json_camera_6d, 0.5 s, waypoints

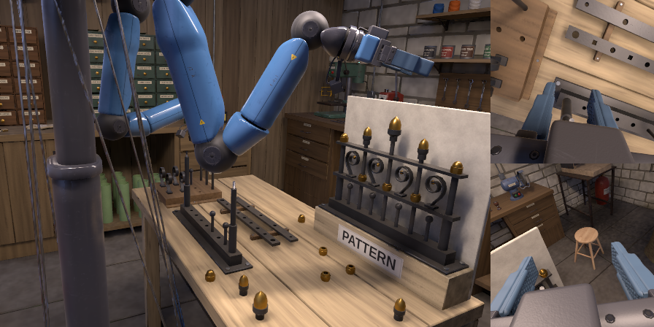R 339 -191 755, 94 34 -4, -13 25 -96, 94. L -158 -17 1464, 13 92 37, 62 22 -75, 42. Base. Camera 573, 3 -97 -25
{"right": {"position": [0.339, -0.191, 0.755], "rotation": [0.315, -0.907, -0.279, -0.128, 0.251, -0.960], "gripper": 0.094}, "left": {"position": [-0.158, -0.017, 1.464], "rotation": [0.773, -0.330, 0.542, 0.621, 0.219, -0.752], "gripper": 0.042}, "base": [0.000, 0.000, 0.000]}

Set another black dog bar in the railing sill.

{"right": {"position": [0.340, -0.192, 0.755], "rotation": [0.325, -0.904, -0.277, -0.127, 0.249, -0.960], "gripper": 0.094}, "left": {"position": [-0.199, -0.044, 1.602], "rotation": [0.332, -0.485, 0.809, 0.941, 0.118, -0.316], "gripper": 0.042}, "base": [0.000, 0.000, 0.000]}
